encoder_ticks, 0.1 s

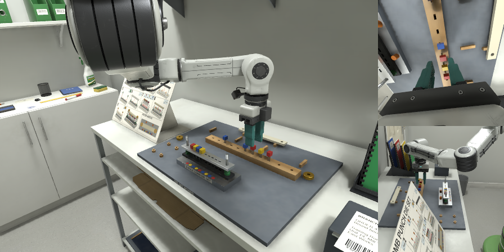R joints -62 71 95 104 -71 -90 48, 748 51 89, -1 0 -100, 100 -1 -1, 34. Torso joints 486. Base. Camera 169 -333 443, 58 71 -40, 75 -66 -7
1338,2860,3126,3228,1239,1020,2599,34,486,0,0,2048

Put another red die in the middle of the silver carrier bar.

1342,2857,3125,3223,1244,1024,2600,34,486,0,0,2048
